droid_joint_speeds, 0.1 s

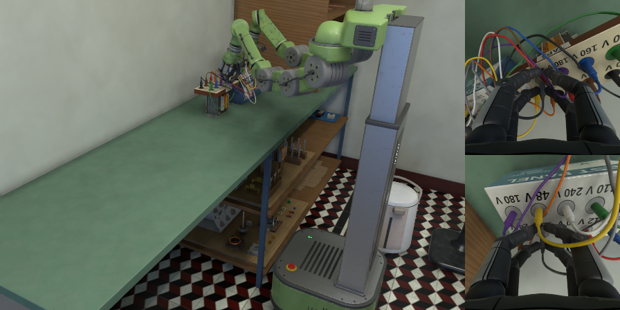R joints 23 52 31 40 137 132 25, 695 -436 172, 31 -4 -95, 8 100 -2, 3, tips 18 -10 146, 18 10 146, -18 10 147, -18 -10 146. L joints -33 61 5 60 125 139 39, 640 -157 168, 28 -14 -95, 49 87 2, 3, tips 18 10 146, 18 -9 147, -18 -10 146, -18 11 147. Torso joints 584. Base. Camera -290 1592 742, 41 -80 -44, -88 -47 3

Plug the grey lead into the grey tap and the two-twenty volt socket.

[0.00, 0.00, -0.04, 0.01, 0.03, -0.05, 0.03, 0.98, 0.000, 0.000, 0.000, 0.000, 0.000, 0.000, 0.000, 0.000, 0.000, 0.000, 0.000, 0.000, 0.00, 0.00, -0.02, -0.01, 0.03, -0.05, 0.04, 0.97, 0.000, 0.000, 0.000, 0.000, 0.000, 0.000, 0.000, 0.000, 0.000, 0.000, 0.000, 0.000, -0.001, 0.000, 0.000, 0.00]
